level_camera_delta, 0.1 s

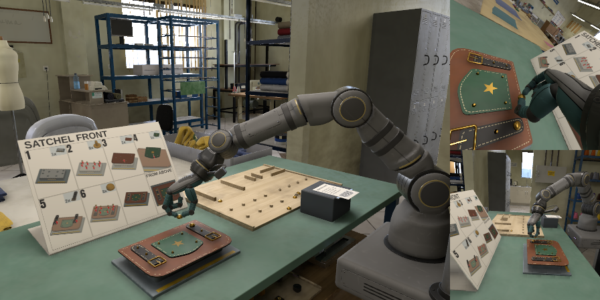R -119 371 800, -5 98 -19, -100 -7 -6, 4, tips 14 26 91, 15 48 92, 6 37 54. Base. Camera 450, 0 24 97, 100 1 0

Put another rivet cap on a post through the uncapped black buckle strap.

R454501458501512501497t500505498i501496498m500500500
